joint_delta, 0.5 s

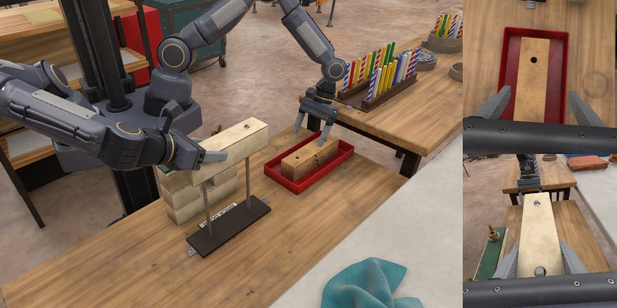R joints 12 55 37 88 17 44 -98, 490 87 284, -13 87 -48, 99 15 0, 57. L joints 53 41 5 83 2 57 -132, 389 483 111, 6 -41 -91, -99 -15 0, 90. Torso joints 531. Base. Camera 1056 -185 734, -70 39 -60, 52 85 -5

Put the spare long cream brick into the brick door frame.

R546662479477460434390490 L536472571676584448467500 B500500500
